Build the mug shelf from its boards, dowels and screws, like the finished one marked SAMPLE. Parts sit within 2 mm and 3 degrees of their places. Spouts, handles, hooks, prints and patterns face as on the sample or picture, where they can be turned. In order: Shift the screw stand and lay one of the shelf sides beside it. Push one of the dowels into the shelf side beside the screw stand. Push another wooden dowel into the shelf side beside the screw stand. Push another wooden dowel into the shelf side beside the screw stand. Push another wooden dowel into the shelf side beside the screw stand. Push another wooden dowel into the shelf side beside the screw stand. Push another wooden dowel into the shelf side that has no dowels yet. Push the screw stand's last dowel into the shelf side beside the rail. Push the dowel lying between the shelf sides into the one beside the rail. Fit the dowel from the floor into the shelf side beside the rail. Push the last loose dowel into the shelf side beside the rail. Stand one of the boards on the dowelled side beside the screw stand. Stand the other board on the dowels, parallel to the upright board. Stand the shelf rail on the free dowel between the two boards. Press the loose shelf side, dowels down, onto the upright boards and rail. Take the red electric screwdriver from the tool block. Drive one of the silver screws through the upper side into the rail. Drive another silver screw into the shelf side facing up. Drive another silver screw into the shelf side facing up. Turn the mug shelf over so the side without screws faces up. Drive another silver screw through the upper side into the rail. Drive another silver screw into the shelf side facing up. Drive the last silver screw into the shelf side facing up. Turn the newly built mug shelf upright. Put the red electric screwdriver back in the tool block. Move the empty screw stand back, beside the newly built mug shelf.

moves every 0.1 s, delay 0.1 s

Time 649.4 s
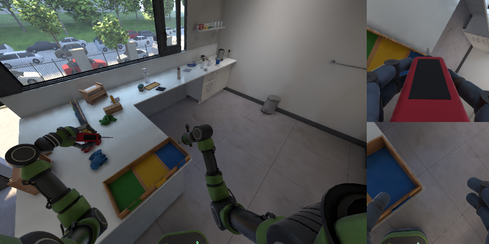C543 R513653375509584553597479516105t500438646i512560647m488561647e544649276 L383619354528575559520435573035t500527644i512474646m488476646e411644262 E494543

B557442487
B557442487
B557442487
B556442486
B556443487
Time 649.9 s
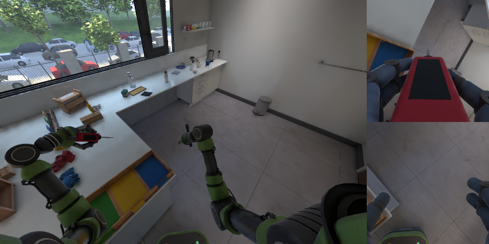C543 R513653375509584553597479516105t500438646i512560647m488561647e544649275 L383619354528575559520435573035t500527644i512474646m488476646e411644261 E494543

B556443487
B556444488
B555444487
B554446488
B553446488
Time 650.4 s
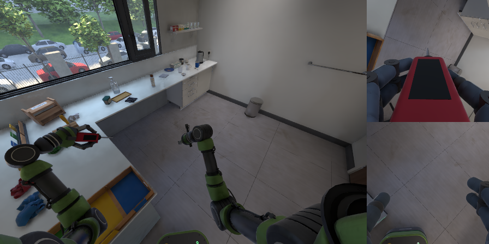C543 R513653375509584553596479516105t500438646i512560647m488561647e544649275 L383619354528575559520435573035t500527644i512474646m488476646e411644261 E494543

B552448488
B551448488
B549450489
B548452489
B546454489
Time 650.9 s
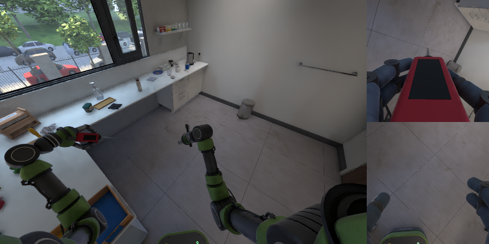C543 R513653375509584553597479516105t500438646i512560647m488561647e544649276 L383619354528575559520435573035t500527644i512474646m488476646e411644262 E494543

B544456490
B542457491
B540459491
B538462491
B536465492
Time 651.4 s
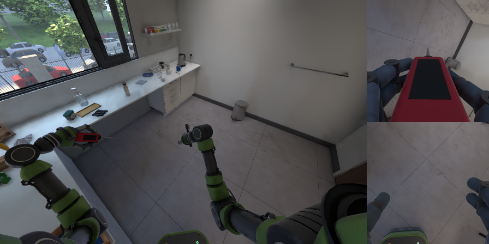C543 R513653375509584553597479516105t500438646i512560647m488561647e545649276 L383619354528575559520435573035t500527644i512474646m488476646e411644262 E494543

B534467492
B531469493
B528471494
B525474494
B523477495
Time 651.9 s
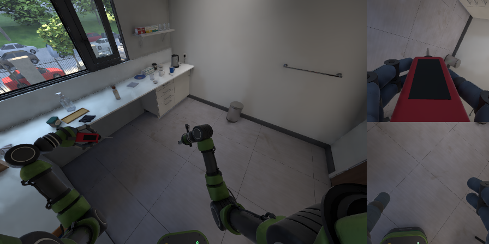C543 R513653374509584553597480516105t500438646i512560647m488561647e545649276 L383619354528575559520435573035t500527644i512474646m488476646e412644263 E494543

B520480495
B517483496
B514486497
B511489498
B509492498
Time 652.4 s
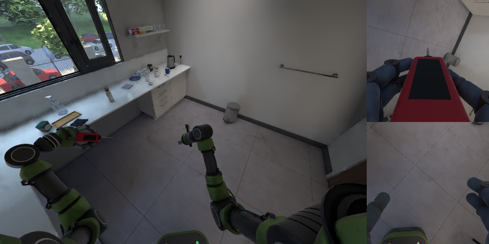C543 R513653374509584553597480516105t500438646i512560647m488561647e546649277 L383619354528576559520435573035t500527644i512474646m488476646e412644264 E494543

B505495498
B503498499
B503500501
B508503504
B514506508
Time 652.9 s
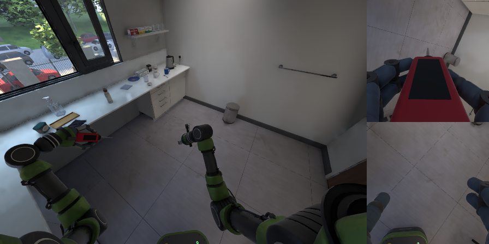C543 R513652375509584554597480516105t500438646i512560647m488561647e546649278 L383618354528575559520435573035t500527644i512474646m488476646e413645265 E494543

B521509511
B527512514
B533515516
B539517519
B544519522
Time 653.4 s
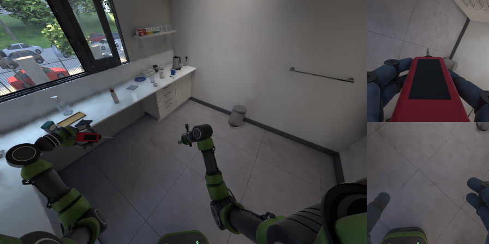C543 R513653375509584553597480516105t500438646i512560647m488561647e547649277 L383619355528575559520435573035t500527644i512474646m488476646e414644264 E494543

B547521525
B551523526
B554525528
B557526529
B559527530
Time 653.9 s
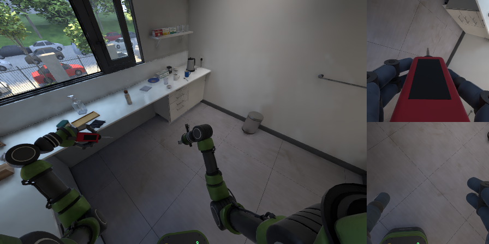C543 R513653375509584553597480516105t500438646i512560647m488561647e548649276 L383618355528575559520435573035t500527644i512474646m488476646e415644264 E494543

B561527531
B562528532
B561528532
B561528531
B559527530
